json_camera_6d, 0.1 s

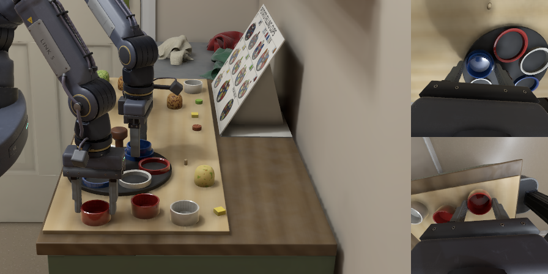R -216 136 1300, -4 92 40, -100 -5 2, 57. L -156 18 1554, -3 92 40, -10 39 -91, 72. Base. Camera 682, 3 -92 -39
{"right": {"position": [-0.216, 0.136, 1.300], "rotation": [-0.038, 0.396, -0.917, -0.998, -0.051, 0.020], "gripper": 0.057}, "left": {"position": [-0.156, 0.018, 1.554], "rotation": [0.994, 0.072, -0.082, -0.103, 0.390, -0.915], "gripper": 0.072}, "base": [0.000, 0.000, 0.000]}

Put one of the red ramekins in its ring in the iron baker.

{"right": {"position": [-0.217, 0.130, 1.300], "rotation": [-0.038, 0.391, -0.920, -0.999, -0.047, 0.021], "gripper": 0.052}, "left": {"position": [-0.155, 0.012, 1.552], "rotation": [0.994, 0.070, -0.082, -0.103, 0.390, -0.915], "gripper": 0.072}, "base": [0.000, 0.000, 0.001]}
